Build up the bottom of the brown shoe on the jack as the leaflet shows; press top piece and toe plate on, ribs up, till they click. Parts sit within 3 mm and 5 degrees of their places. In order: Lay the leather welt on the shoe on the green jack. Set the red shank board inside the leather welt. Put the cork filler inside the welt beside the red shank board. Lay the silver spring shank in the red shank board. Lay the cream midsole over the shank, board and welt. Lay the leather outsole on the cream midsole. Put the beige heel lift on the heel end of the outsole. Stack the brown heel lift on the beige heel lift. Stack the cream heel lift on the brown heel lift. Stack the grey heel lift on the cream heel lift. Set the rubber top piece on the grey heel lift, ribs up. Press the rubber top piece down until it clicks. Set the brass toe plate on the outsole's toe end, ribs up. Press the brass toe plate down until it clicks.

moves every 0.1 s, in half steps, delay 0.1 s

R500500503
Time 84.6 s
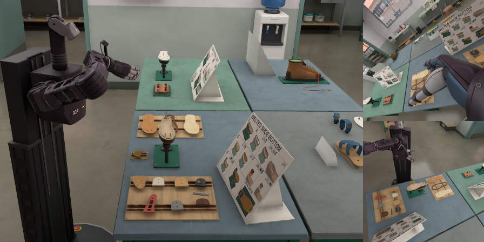C524 R445631686513531594593530478081t513490603i518589604m503590605r489590602l476588586e427615585

B498503502
B493511506
B487523511
B480534516
B475543520
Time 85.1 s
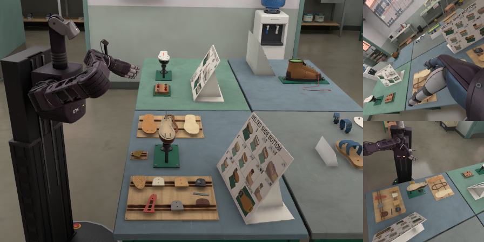C524 R443631697510530595593531481081t513490603i518589604m503590605r489590602l476588586e428615597

B470550524
B468554526
B467556527
B467556527
B470551525
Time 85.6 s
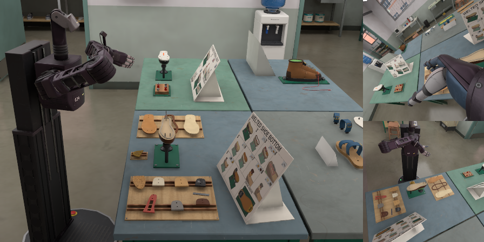C524 R433631733502531595595530488081t513490603i518589604m503590605r489590602l476588586e428615627

B473545522
B478537518
B484528514
B491516508
hold
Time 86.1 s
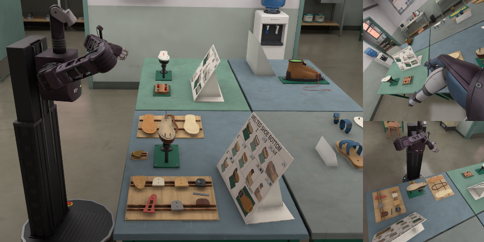C524 R423631762495531595595530495081t513490603i518589604m503590605r489590602l476588586e425615658

hold
hold
hold
hold
R498500506
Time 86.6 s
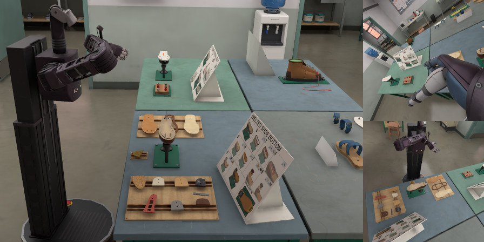C524 R424631760495531595595530495081t513490603i518589604m503590605r489590602l476588586e425615658

hold
hold
R499502502
R500514503e500514500
R500532503e500532500
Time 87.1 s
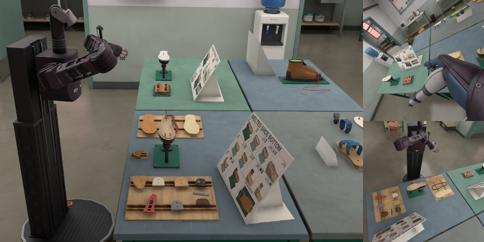C524 R423632760495531595595530495081t513490603i518589604m503590605r489590602l476588586e425615658

R500548503e502546501
R499556502e504552501
R497554503e503550503
R497550503e502548501
R500544503e500546500
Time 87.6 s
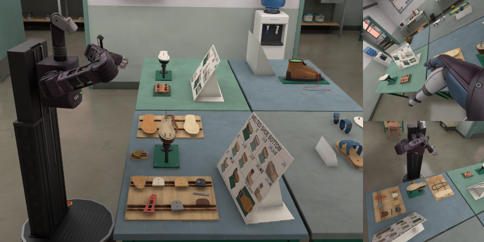C524 R423644760495531595595530495081t513490603i518589604m503590605r489590602l476588586e425626658

R500532503e496538499
R499516502e494522498
hold
hold
hold
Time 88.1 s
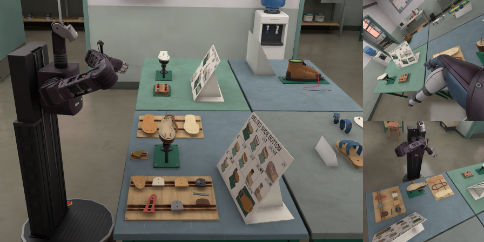C524 R423649760495531595595530495081t513490603i518589604m503590605r489590602l476588586e425633658

R500502503
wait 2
Ri501500500r500493501l500499501
Rm501500500r500468497l501483506
Ri502500500m502500500r501447475l505456499
Rr502454458l506447476
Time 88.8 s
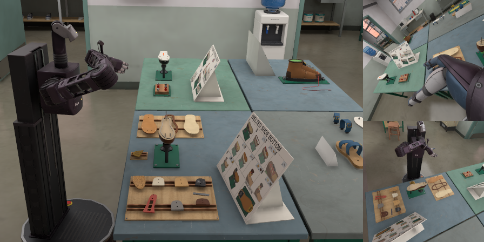C524 R424649760495531595595530495081t513490603i519589604m504590605r489569602l477578590e425633658

Rr502476461l504464460
Rr501495479
Rr500500491
Rl501500496
Rr500500498l501500498
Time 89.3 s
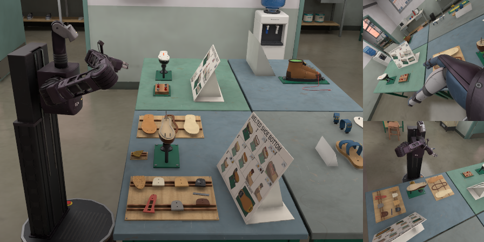C524 R424649760495531595595530495081t513489603i520589604m505590605r491533558l482532552e425633658

R498502506500500506500r500500499
R495508509500498513500r500500499
R493512515502496523500e502500507
R488516521503496534500e501496508
R484518525504496545500e502496513
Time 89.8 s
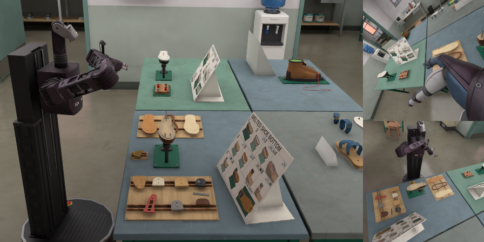C524 R423651762491529595591540497081t513489603i520589604m505590605r491533556l482532551e425633658

R480516530504496554500e506498515
R476512535508498565500e509500518
R473508538510500574500e509500521
R472498542514502583500e509500523
R476486547518506591500e509500523
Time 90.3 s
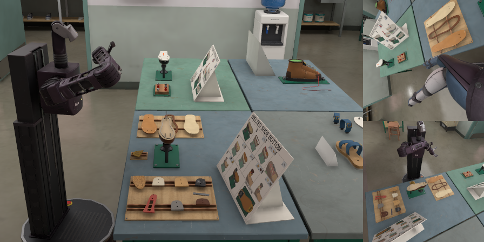C524 R416653771477511597552585503081t513489603i520589604m505590605r491533556l482532551e427633664

R482472553521510599500e509500526
R493458557525516607500e510502529
R511442559528522613500e510502532
R532432561530528620500e511504533
R558426562534534623500e510502535
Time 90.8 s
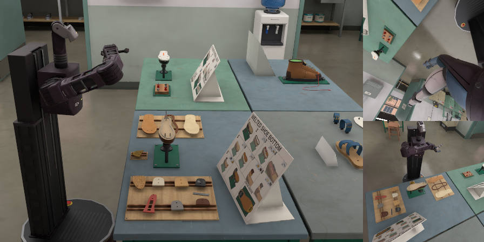C524 R416642783493480598476595518081t513489603i520589604m505590605r491533556l482532551e429633670

R584428558536540625500e510504535
R612434550538548626500e509504536
R635448538539554624500e507504535
R652466524542560624500
R665490509539564622500
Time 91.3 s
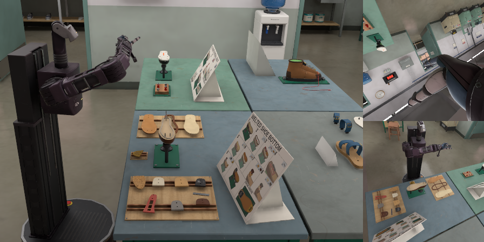C524 R447626795562482576424511565081t513489603i520589604m505590605r491533556l482532550e431633681

R667514492538568619500e506504536
R661536477539572614500
R647560462536574609500
R624576453533574601500
R601586446529574595500
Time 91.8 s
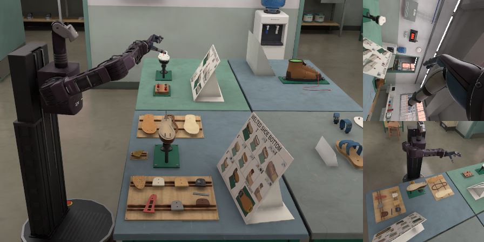C524 R483636789586536536488446583081t513489603i520589604m505590605r491533556l482532550e432634688

R576592441526574590500e499502536
R552594442523570585500e497498534
R529588444519566576500e497498531
R511582449516562571500e497500529
R495574456512556563500e498502527
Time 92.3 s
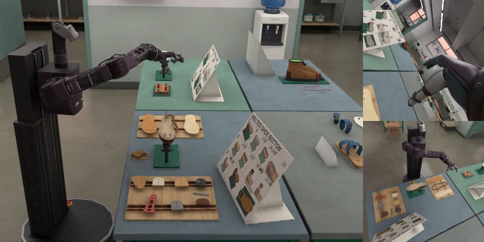C524 R497660774552585505571454554081t513489603i520589604m505590605r491533556l482532550e432635695

R484564463510550556500e498502524
R478552471507542548500e498502521
R477540478505536541500e497502519
R477532483504528532500e500502516
R479524488502522525500e498502512
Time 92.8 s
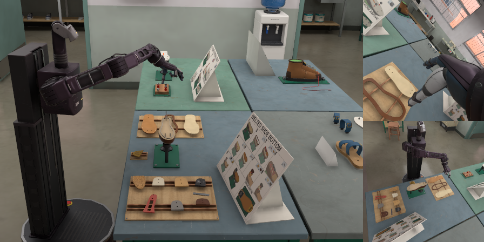C524 R492675766510600500598490516081t513489603i520589604m505590605r491533556l482532550e432636701

R484516491501514517500e501502508
R490506497499508510500e499500507
hold
R497500500
R497500500500500500500
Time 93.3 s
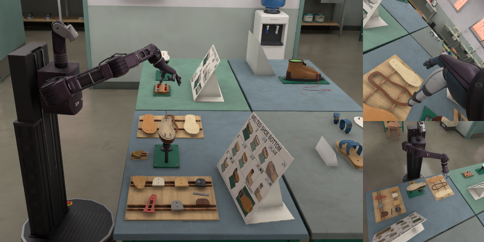C524 R489677764501600500600499509081t513489603i520589604m505590605r491533556l482532550e431636703

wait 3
R499498502
hold
R496498502
hold
R497498500
hold
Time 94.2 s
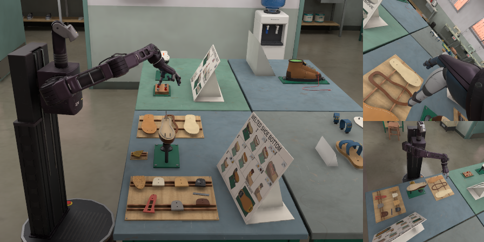C524 R489677764501600500600499509081t513489603i520589604m505590605r491533556l482532550e431636702

hold
R499516502
R499544502
R499578502
R498602499e522566487
R498616499e525588489
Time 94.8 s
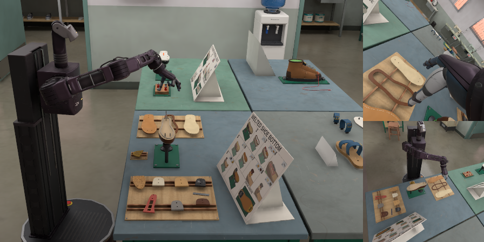C524 R489690765501600500600499509081t513489603i520589604m505590605r491533556l482532550e434643701

R497622500e520602488
R499618502e512596495
R499614502e508592499
R499600502e500582503
R497580500e497576503
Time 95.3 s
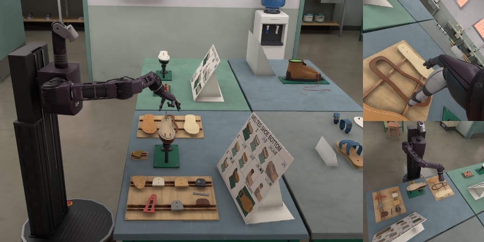C524 R489716764501600500600499510081t513489603i520589604m505590605r491533556l482532550e437662700

R497558500e496558505
R497540500e496538502
R499520502
hold
hold
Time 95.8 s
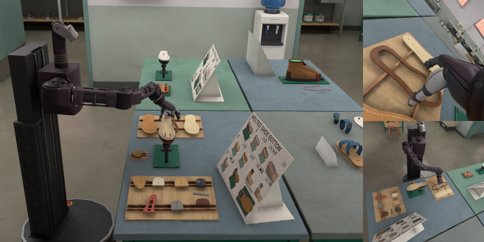C524 R489727765501600500600499509081t513489603i520589604m505590605r491533556l482532550e436674701

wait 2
R504506508
R508516515
R508532515
R505542510e487540515
R502542504
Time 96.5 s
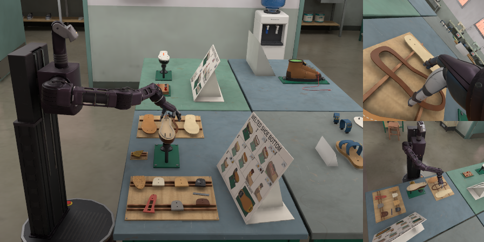C524 R491731767501600500600499509081t513489603i520589604m505590605r491533556l482532550e435679705

R499534502
R497522500
R497514500
R500512500500500500500
hold
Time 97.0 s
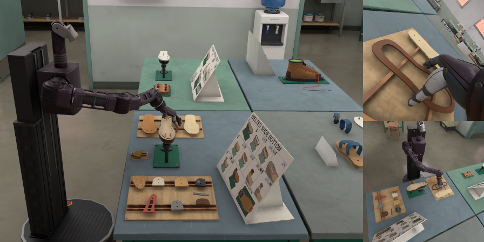C524 R491737767502600500600498509081t513489603i520589604m505591604r491533556l482532550e434682706

hold
hold
R497506500
R497502500
R496498502m501499501
R496496502t500501500
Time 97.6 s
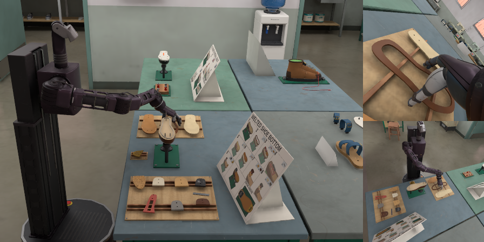C524 R491736767502600500600498509081t513489603i520589604m505590605r491533556l482532550e434682706

R494492500m501499501
R494490500m500499501
Rt500499500m499500500
R499496502
hold
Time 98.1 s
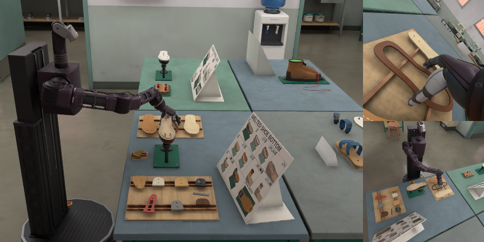C524 R490735767502600500600498509081t512489603i520589604m505589606r491533556l482532550e434682705

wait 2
Rt500505501i500492501m500495499
hold
Rt500505501i500493501m500495500
Rt500507500i500495500m500494500
Rt500506500i500495500m500494500
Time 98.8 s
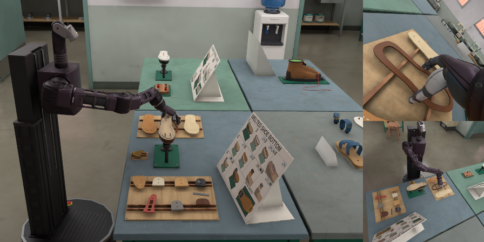C524 R490735767502600500600498509076t513494604i520581605m505585605r491533556l482532550e434681705

Rt500505500m500495500
Rt500501500i500496500m500499500
Rt500506501i500499500m500498500l500501499
Rt500511501i500497500m500496500r500500498
Rt500516501i500496500m500493500r500500497l500500498
Ri500494500l501500498
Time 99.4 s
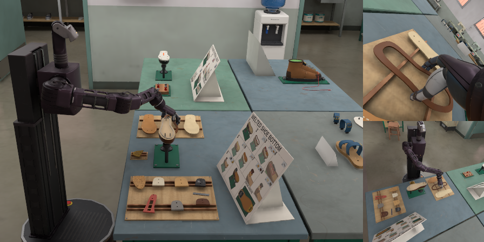C524 R490735767502600500600498509066t513500605i520577605m505580605r491533554l482533549e434681705

Rm500492500r500500497l501500498
Ri499493501l501500498
Rr500500498l500500498
hold
R497496500t501513500i500494500r500500498l500500498
R497486500
R498474499
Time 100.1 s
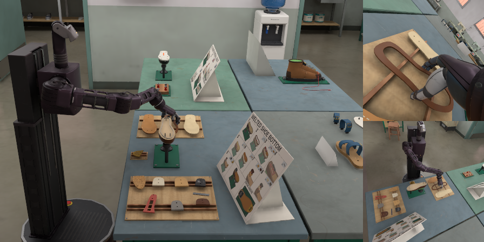C524 R490734767502600500600498509065t513500605i520576605m505579605r492533550l482533545e434681705

R498454499m500493500r500501498l500501498
R498434499501500498500
R498410496505500491500
R495392490509500484500e515436458
R493382481514500478500r500501499l500501499e515420442
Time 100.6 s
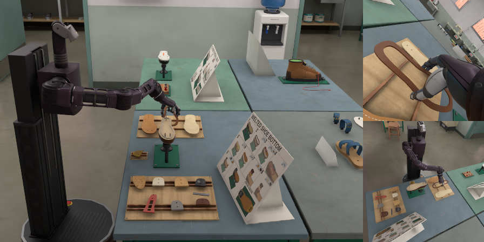C524 R490717767507600503599493509065t513500604i520576605m505579605r492534548l482534543e437672700

R492380472516500472500e510430430
R492384459519500469500e504432424
R491388448516500469500e495414422
R492400433509502477500r500501499e485408419
R492408420503502484500e477420415
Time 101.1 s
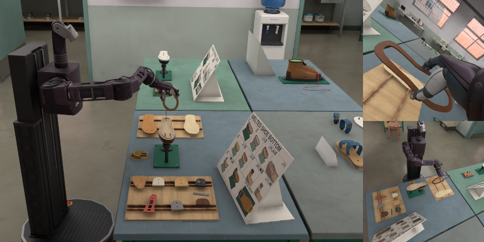C524 R490689756531594516595468506065t513500604i520576605m505579605r492535547l482535542e437652681

R494426405498502493500
R495440394494502498500e465448408
R495460385490502502500e458450410
R494474383489502504500e454462412
R494488380488502511500e455480414
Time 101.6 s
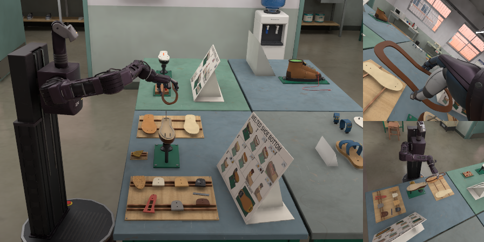C524 R489676730534594511594466507065t513500604i520576605m505579605r492536547l482535542e428640659

R497496380488502521500e454488422
R498502378487502528500e456492431
R497506380488502532500e460498442
R497514382492502535500e463506448
R498526388494502532500e468514454
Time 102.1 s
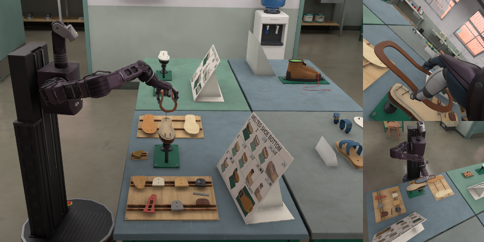C524 R488677702515599502599485507065t513500604i520576605m505579605r492536547l482535542e420639645

R499550408498500521500
R499570433498500512500
R497574466
R498566490
R497550503
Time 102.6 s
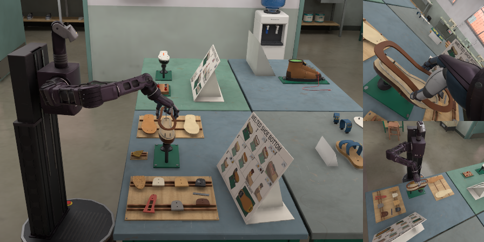C524 R488692685502600501600498507065t513500604i520576605m505579605r492536547l482535542e415647635

R499532504
R499514502
hold
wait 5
R499498504
hold
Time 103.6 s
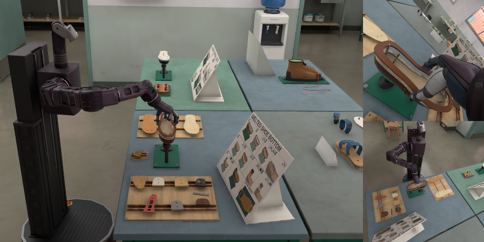C524 R488697685502600501600498507065t513500604i520576605m505579605r492536547l482535542e415650635

hold
hold
R497506503497500500500
R496514505494498500500
R496516505
R499512504
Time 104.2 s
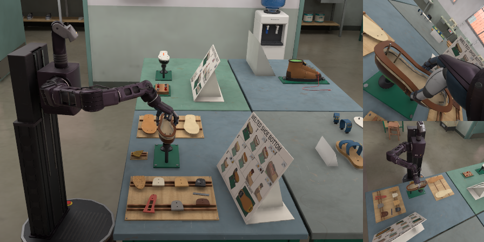C524 R487698685502600499600498508065t513500604i520576605m505579605r492536547l482535542e416650636

R499506502t499513501r499501500
R499502502
hold
hold
hold
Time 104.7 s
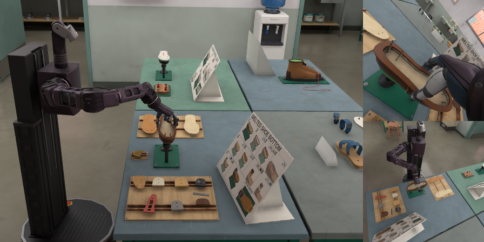C524 R487700685502600498600499508065t512500605i520576605m505579605r491536547l482535542e416651636

R499502502499502502500
R499506502
R499508502
R499508502t501513500
hold
hold
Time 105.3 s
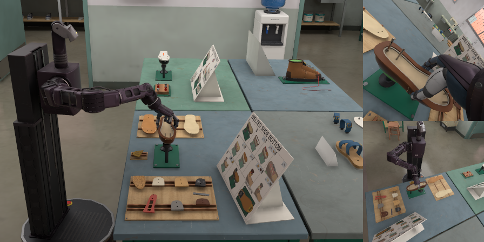C524 R488701685501600498600499507065t512500605i520576605m505579605r491536547l482535542e416651636

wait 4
Rt501506500i500497500m500496500
Rt500499500i500499500m500499500
Rt500498500i500502500m500502500
Rt500496500i500504500m500504500
Rt500494500i500508500m500507500r500500501l500500501
Ri500507500m500505500r501497503l500499502
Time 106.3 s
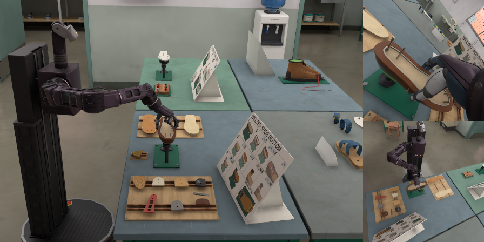C524 R488702685501600498600499507070t513498604i520579605m505582605r491536547l482535542e416652636

Rm500502500r500499504l501498505
Rr500498504l501499503
R497496503t500501500i500499500r500500505
R497490503l500500501
R497482503r500500503
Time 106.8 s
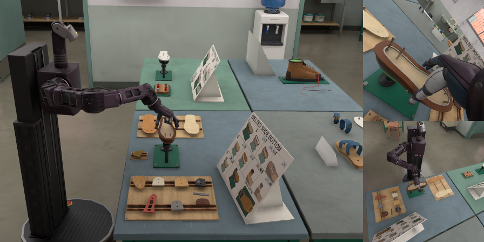C524 R487701685501600498600499507080t513493604i520586605m505586605r492534553l482533546e416651636

R499476502l500500501
R500480503r500500501l500500501
R500488503r500500501l500500501
Rl500500501
Rl500500501
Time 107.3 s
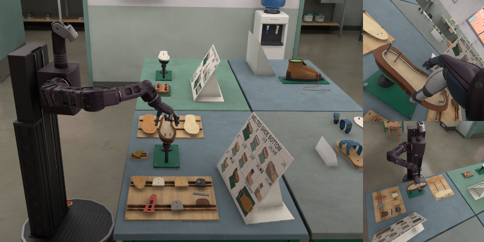C524 R488698685501600498600499507080t513493604i520585605m505586605r492534555l482533548e416650636

Rl501500501
hold
Rl501500501
R497494500t500506500i500493500m500494500
R497476495498502499500t500513500i500487500m500488500
R496458486500502497500t500513500i500487500m500488500
R491454458501502490500t500512500i500488500m500488500
R487464429500504482500t500506500i500494500m500495500
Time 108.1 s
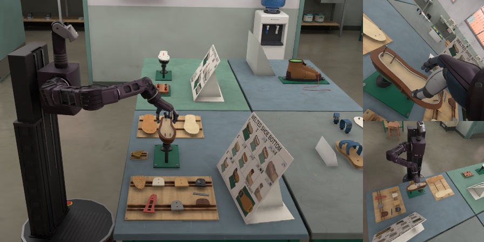C524 R487693683502600498600498506055t513506604i520572605m505574605r492534556l482533550e415648635

R482484404496506473500t500505500i500496500m500495500
R480504394493506468500m500499500
R480520391493506468500t500507500i500497500m500497500r500500499l500500499e414536440
R481528392490508471500t500501500i500499500m500499500r500500499l500500501e415534449
R483536394491508479500t500506500i499496500m500496500l500500499
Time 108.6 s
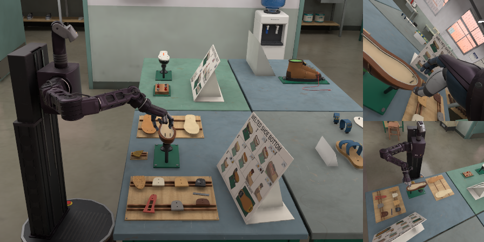C524 R484692658525597494597475502041t513514604i520566605m505568605r492534555l482533549e398653621

R483538396492508488500t500498500i500501500m500498500r500500501l500500501
R486540396491508495500r500500501
R486542396493508499500
R486544396495508503500
R486544396498508506500
